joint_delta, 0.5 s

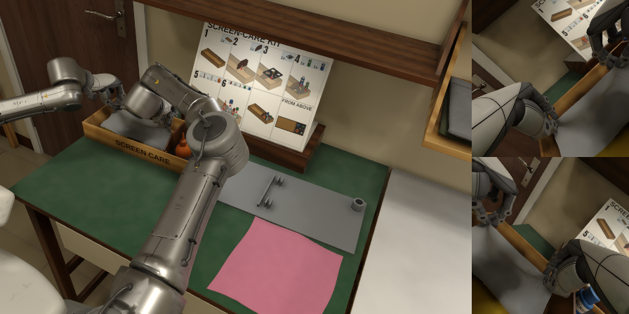R joints 106 24 -92 64 -114 57 -112, 772 100 79, 23 -1 -97, 96 14 23, 0, tips 18 47 132, 25 62 134, 7 60 134, -11 46 60. L joints 60 60 -47 100 49 -62 43, 783 291 77, 23 -1 -97, -96 18 -23, 0, tips 18 -46 133, 26 -60 135, 6 -58 134, -11 -46 60. Torso joints 500. Base. Camera -63 -428 800, 72 24 -65, 39 -92 9

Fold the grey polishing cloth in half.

R478479499441496469470501t500508497i499496498m500496498r500500501 L503467490441484529479501t501490497i498507498m500503498r500500501 B500500500
